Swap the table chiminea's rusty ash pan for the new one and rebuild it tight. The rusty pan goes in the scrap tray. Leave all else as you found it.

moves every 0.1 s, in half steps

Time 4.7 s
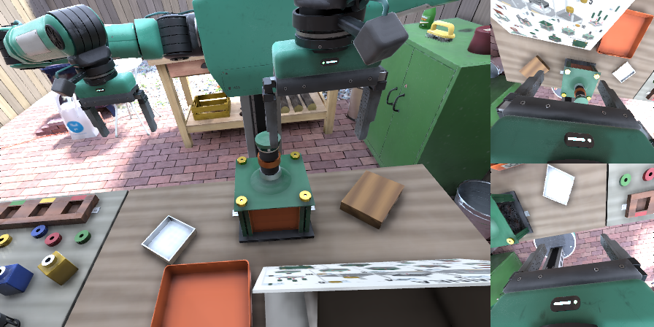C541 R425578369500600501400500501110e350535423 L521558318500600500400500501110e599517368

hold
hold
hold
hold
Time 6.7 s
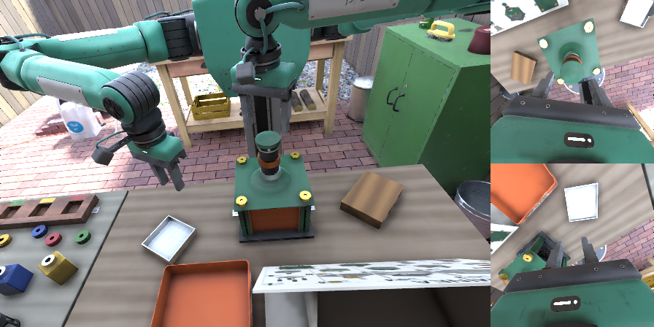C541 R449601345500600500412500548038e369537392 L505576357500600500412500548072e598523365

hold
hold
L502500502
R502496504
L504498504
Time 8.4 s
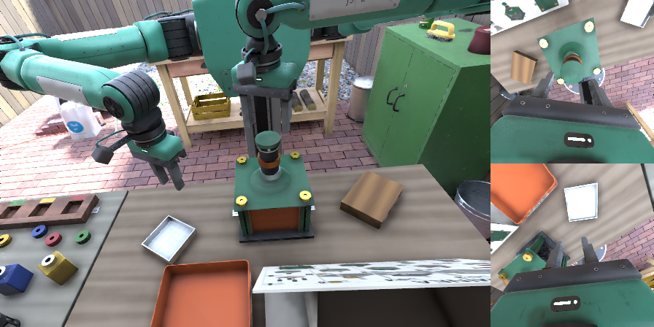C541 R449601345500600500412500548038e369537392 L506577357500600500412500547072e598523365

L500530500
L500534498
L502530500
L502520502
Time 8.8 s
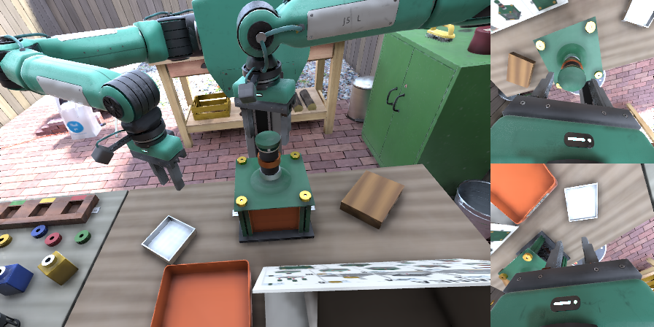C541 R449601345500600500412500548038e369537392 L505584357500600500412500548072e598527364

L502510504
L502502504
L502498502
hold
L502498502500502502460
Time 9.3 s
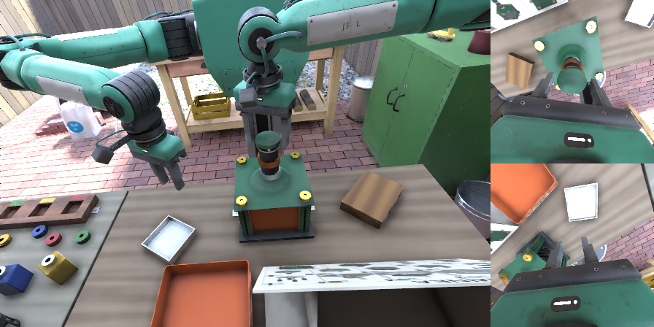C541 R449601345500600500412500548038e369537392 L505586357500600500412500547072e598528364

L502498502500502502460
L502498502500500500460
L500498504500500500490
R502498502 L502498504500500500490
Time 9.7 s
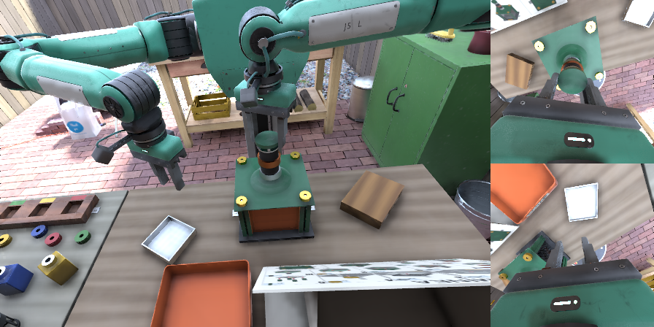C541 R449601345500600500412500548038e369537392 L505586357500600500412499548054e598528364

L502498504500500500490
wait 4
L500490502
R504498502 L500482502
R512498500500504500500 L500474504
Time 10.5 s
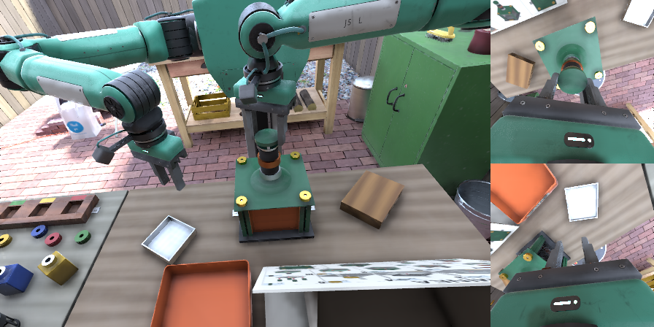C541 R450601345500600500412500548038e369537392 L505583357500600500412499548054e598527364

R524502499500508500500 L502476504
R540506495500514500500e533496467 L506470500500504500500
R558508492500520500500e543494457 L514464496500508500500
R574510490500526500500e556500448 L536476493500516500500
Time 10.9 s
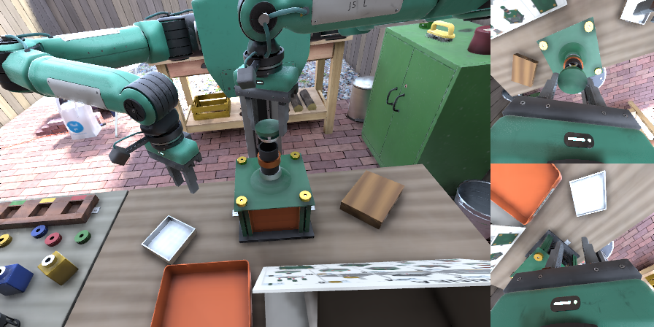C541 R459603343500600500419500559038e375536386 L507577356500600500415500552054e599525365

R586514489500530500500e568500442 L556494492500524500500
R592514487500532500500 L570512488500530500500e563518520
R588512487500532500500 L576526486500534500500e569524524
R576512490498528500500 L576536488500536500500
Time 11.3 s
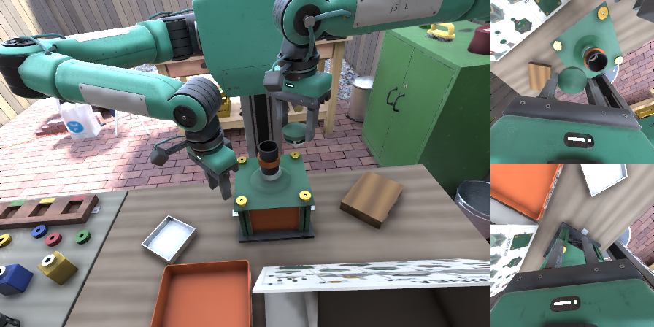C541 R479606341500600500436499576038e391536374 L522581353499600501429499571054e612528370

R562510492498524500500 L572542488500538500500
R544508495500518498500 L568546488500536500500
R528506499500512498500 L564548490498536498500
R512502500500520500500 L564550490498536498500
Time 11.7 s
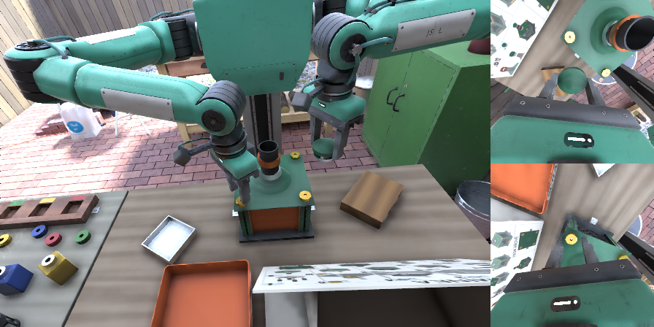C541 R487608339500600500447500585038e400537369 L538592351500600500452500588054e625536376

R502498500500536500500 L564548490500536500500
R498498502500566500500 L566548488500536500500e549526535
R498498502500594500500 L566548488500536500500
R500498502500606500500 L564548488500536500500
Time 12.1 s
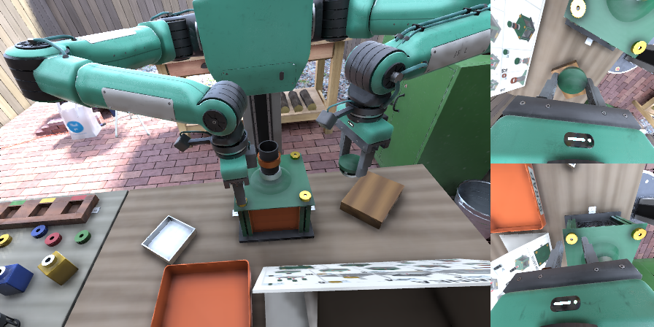C541 R487608339500600501500499600038e400537369 L552603348500600501478499598054e636543384

R500498502500610500500 L564548488500536500500
R498498502500610500500e502490500 L566548488500536500500
R498500502498608500500 L566548488500536500500
R500500502498608500500 L564548490498536500500
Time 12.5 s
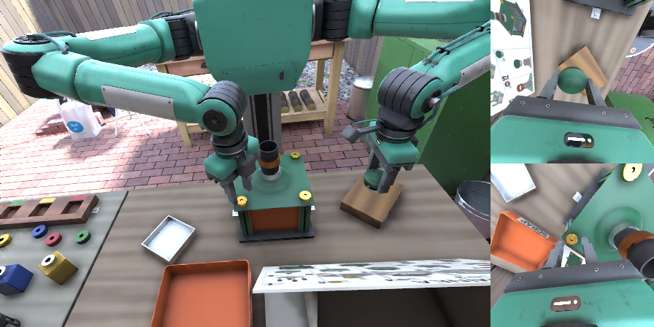C541 R488608339500600500574500567038e401535369 L567614345499600501505499600054e645548393

R500498502500610500500 L564548490498536500500
R498496502500610500500e504488500 L566548488500536498500
R498498502500608500500 L564548488500536500500e519508527
R498498502500610500500 L564548488500536500500
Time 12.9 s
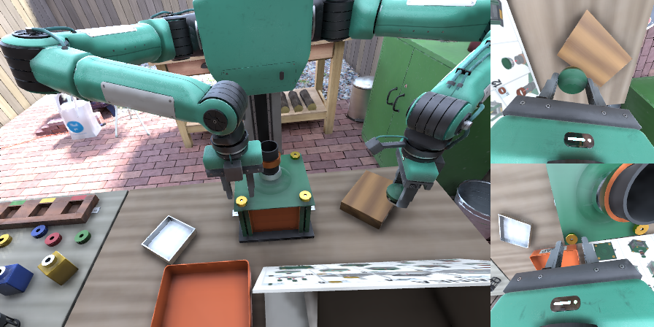C541 R488608339500600500600500490038e401533369 L582626342500600501533499595054e651552401

R498498504500610498500 L564546488498536500500
R498498502500610498500 L560550490498536500500
R498498502500602500500e504488500 L556550492500534500500
R498500502500562500500 L540546493500528498500
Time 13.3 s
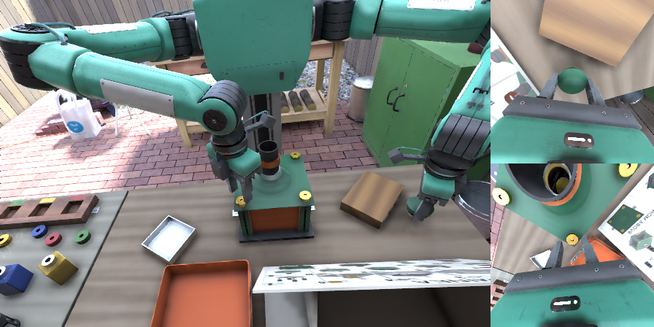C541 R488608339500600500565500424038e402531369 L595637339500600501556499583054e654555406

R498500502500522500500 L524540497500522498500
L508528498498512500500
L502518502
L498506502
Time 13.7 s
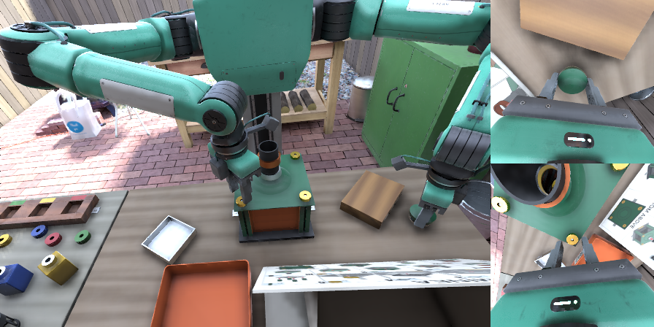C541 R487608339500600500562500422038e402530369 L597643339500600500562500578054e654557407

L498502502
hold
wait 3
R498498502
R496498502
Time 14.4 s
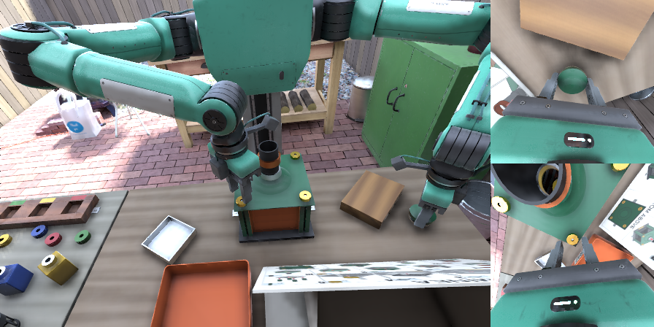C541 R487608339500600500562500422038e402530369 L597643339500600500562500578054e654557407

hold
hold
hold
L498500502500500500518
L498498502
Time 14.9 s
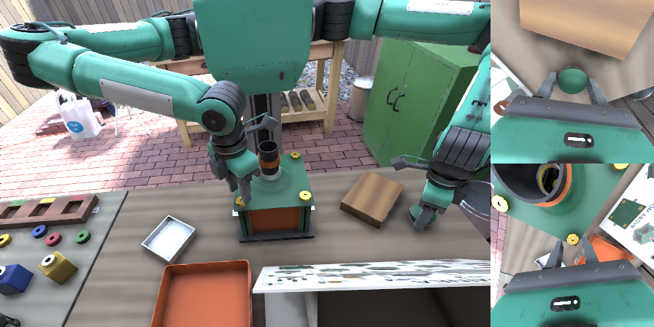C541 R487608339500600500562500422038e402530369 L598643339500600500562500578071e654558407

hold
hold
hold
hold
hold
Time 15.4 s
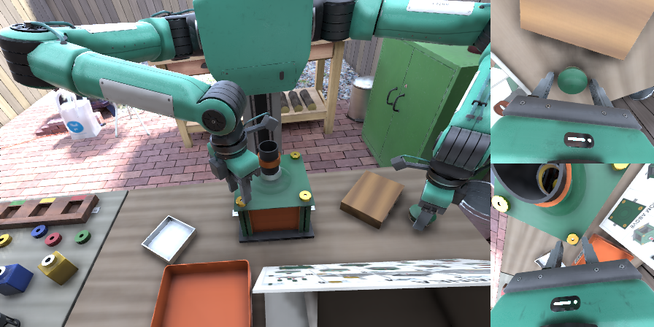C541 R487608339500600500562500422038e402530369 L597643339500600500562500578072e654557407

hold
hold
L496496502
hold
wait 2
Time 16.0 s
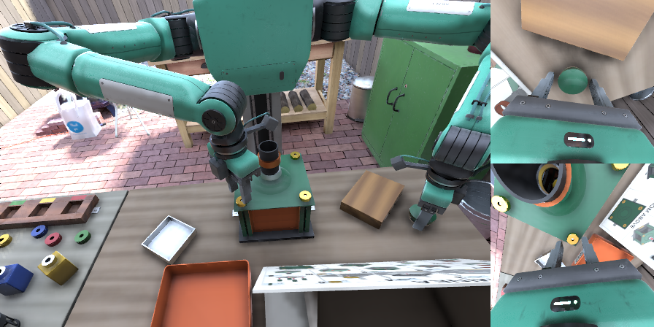C541 R487608339500600500562500422038e402530369 L597643339500600500562500578072e654557407

L498484502
L496470502
L492456504500506500500
L484448510502512500500
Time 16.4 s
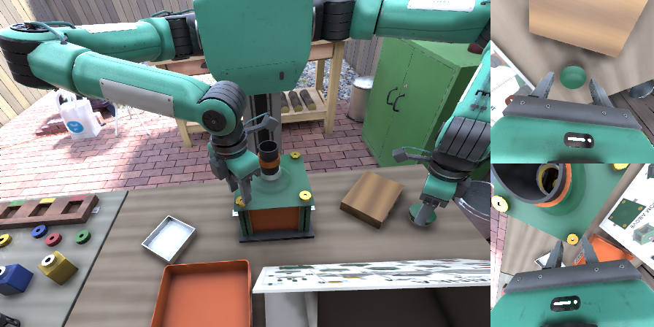C541 R487608339500600500562500422038e402530369 L596636339500600500565500576072e655556407

L461446521500522500500e496482492
L439450530500530500500e491478482
L425454538500534500500
L421458542500536500500
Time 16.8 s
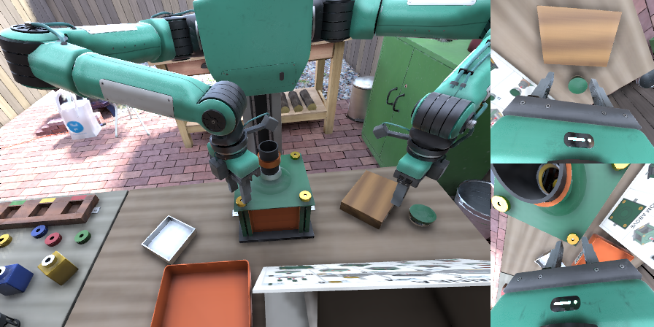C541 R487608339500600500562500422038e402531369 L583625346500600500580500560072e653552405

L419460544500538500500
L419460542500538500500
L419460542502536500500
L419460544502536500500
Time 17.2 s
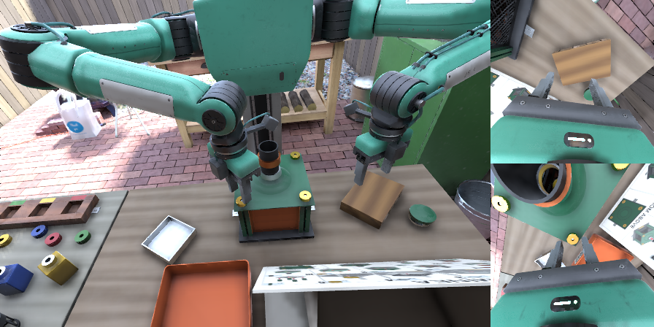C541 R487608339500600500562500422038e402531369 L565617354500600500594499535072e648550397

L419460544500538500500e457482451
L417460544500538502500e451478449
L419464544500536502500
L419468544500536500500
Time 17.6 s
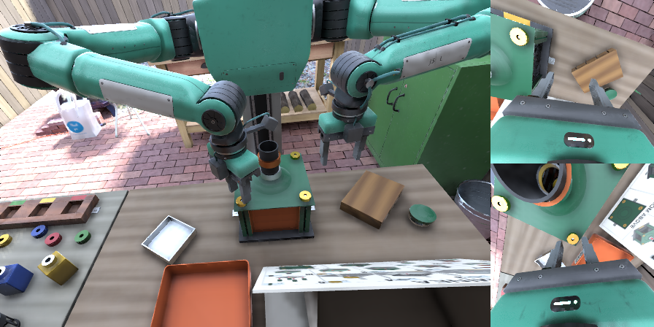C541 R487608339500600500562500422038e402531369 L547609364500600500600500507072e639545386

L415476544502538500500
L413484543502536500500
L421494542500532500500e427494448
L433500538500528502500e437496460
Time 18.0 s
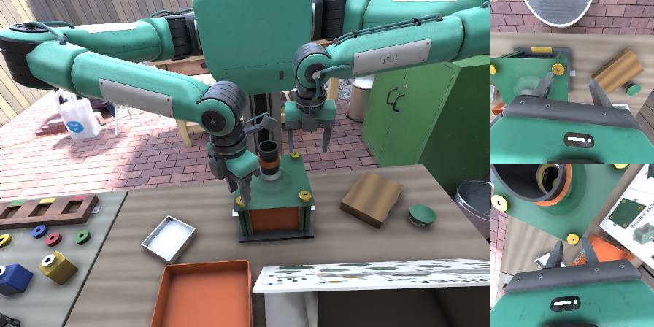C541 R487608339500600500562500422038e402530369 L531606371501600500599499483072e623543374

L451504529500522502500
L469504519500516500500
L486500508500522500500
L496500504500536502500
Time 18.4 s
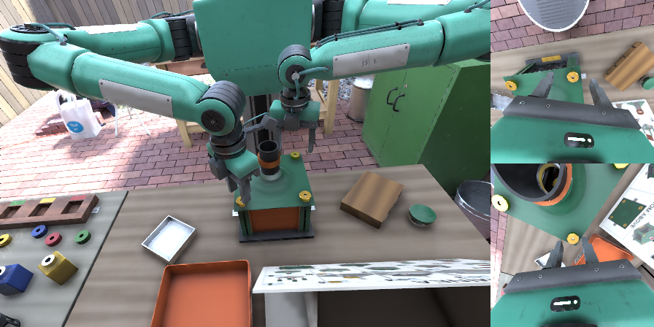C541 R487608339500600500562500422038e402531370 L523607375501600500593499463072e615544369

L500498502500558502500
L500498502500574500500
L500500502500552500500
L500500502500518500500
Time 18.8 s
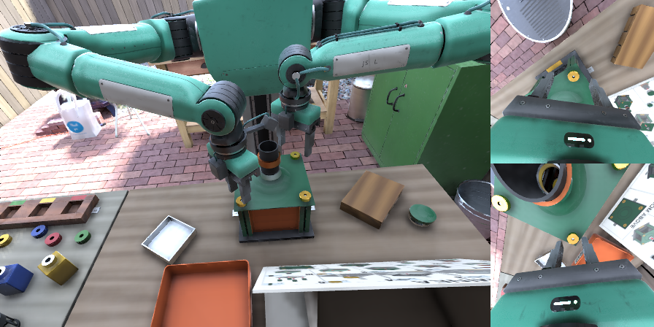C541 R487608339500600500562500422038e402531370 L523607375500600500571500430072e615545369

hold
hold
hold
hold
L502500502
hold
hold
hold
hold
hold
L500498502
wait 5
R502498502
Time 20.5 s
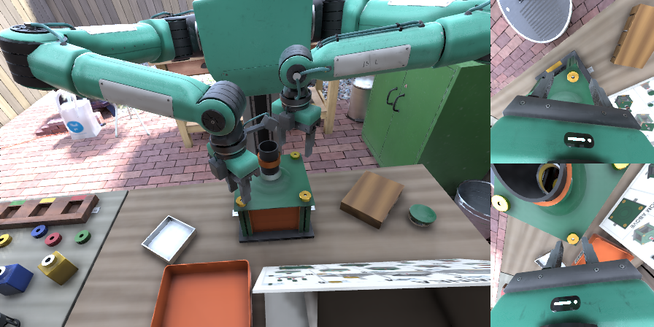C541 R487608339500600500562500422038e402531370 L524608375500600500571500430072e616545369

hold
hold
hold
R500508502500512500500 L500506502500512500466e502496500
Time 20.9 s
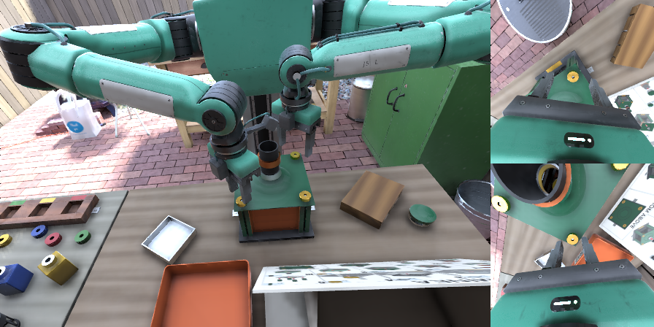C541 R487608339500600500561500421038e402531369 L524608375500600500570500429071e616545369

R500516502500522500500 L500514500500522500500
R500520502500528500500 L498518498500528500500
R500520500500530500500 L498518500500528500500
R500520500500524500500 L500518500500524500500
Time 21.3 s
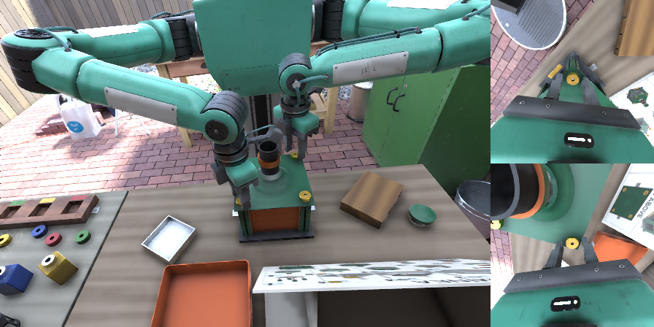C541 R487613339500600500544500410038e402532369 L523612375500600500554500416038e615546369

R500514502500518500500 L500514500500518500500
R500508504 L500508502500510500500
hold
R500498502
hold
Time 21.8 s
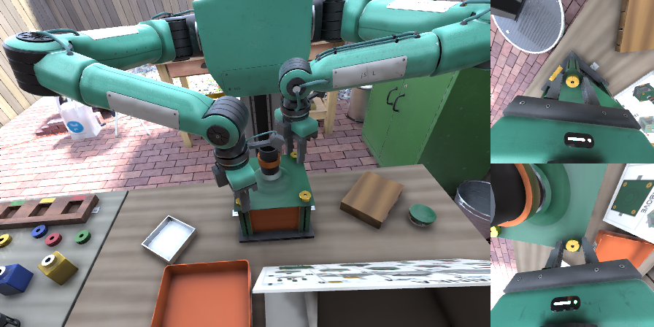C541 R487615339500600500538500408038e403534368 L523614374500600500549500413038e615547369

R500498502500500500462 L500498502500500500462
hold
R500498502
hold
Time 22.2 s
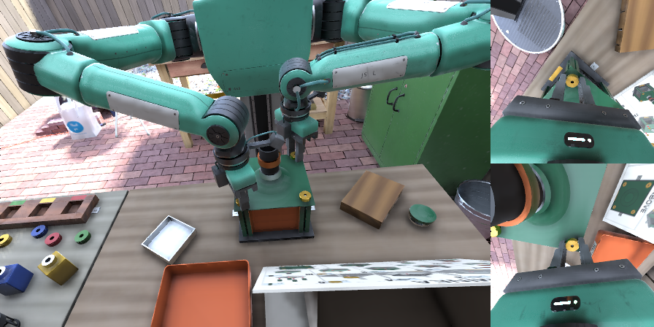C541 R487615339500600500538500408024e403534368 L524614374500600500549500413025e615547369

R500498502500498500500 L500498502500498500500
R500498502500484500500 L500498502500484500500
R500498502500464500500e502500498 L500498502500464500500
R500498502500434500500 L498498502498434500500
